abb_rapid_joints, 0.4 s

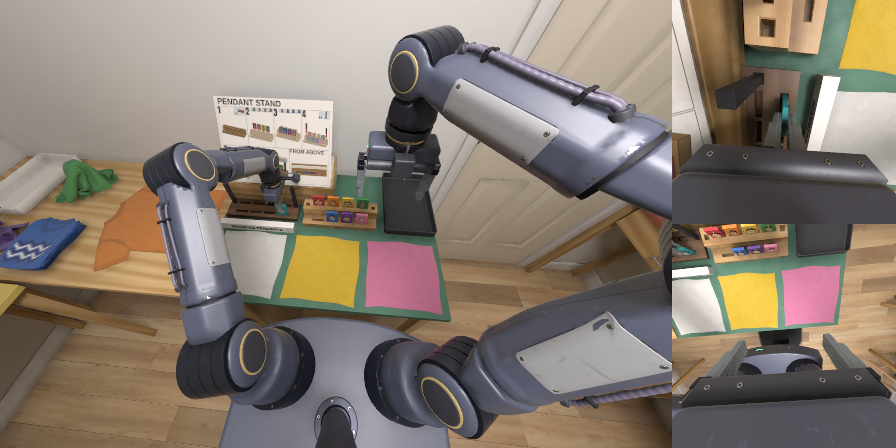R joints -30 14 9 86 -18 93 40, 370 -74 421, 0 0 -100, 0 -100 0, 110. L joints 11 55 6 69 -29 57 -81, 592 278 74, 0 -1 -100, -100 0 0, 7. Torso joints 556. Base. Head 5 55. Camera 45 7 759, 57 5 -82, 9 -100 0
T_ROB_R: MoveAbsJ [-30.4,13.8,8.7,86.3,-17.5,93.0,40.2], vmax, fine, tool0;
T_ROB_R: g_MoveTo 110.0;
T_ROB_L: MoveAbsJ [11.2,55.1,5.7,69.2,-29.4,56.6,-81.4], vmax, fine, tool0;
T_ROB_L: g_MoveTo 7.4;
Set_torso [555.7];
Set_base [0.0,0.0,0.0];
Set_head [5.1,55.0];

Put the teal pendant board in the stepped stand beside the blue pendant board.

T_ROB_L: MoveAbsJ [11.1,54.6,5.8,69.2,-29.3,57.2,-81.4], vmax, fine, tool0;
T_ROB_L: g_MoveTo 4.5;
Set_base [-0.1,0.0,0.0];
Set_head [5.1,54.9];
